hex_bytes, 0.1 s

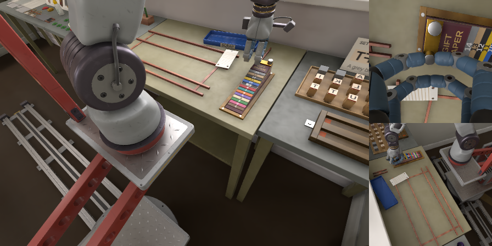R 200 388 564, 1 100 0, -46 1 -89, 10, tips 19 -13 130, 18 13 131, -18 5 129, -18 -5 129. Base. Camera 1225, -9 78 61, 99 11 0

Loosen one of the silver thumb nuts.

8008008008008037E4FFF800800800800800800800800800800800800800800800
